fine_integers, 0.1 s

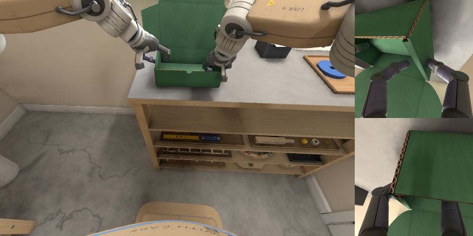R 645 -116 33, 58 -3 -81, -3 100 -6, 19, tips 0 -17 148, 0 19 145. L 630 97 79, 53 -36 -77, 20 93 -30, 32, tips 0 34 145, 0 -15 143. Base. Head 3 52. Camera 111 6 389, 61 4 -79, 6 -100 0
64485,-11638,3321,-608,25177,-613,1919,0,-1686,14768,0,1892,14464,62997,9733,7851,1421,25018,-4712,3248,0,3359,14496,0,-1549,14251,0,0,0,610,9073

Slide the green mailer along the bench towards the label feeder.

64367,-11246,4387,-655,25144,-524,4858,0,-3486,14568,0,3209,14633,62232,9910,11398,1403,25222,-5042,4852,0,3333,14631,0,-3287,14671,3,4,2,610,9072
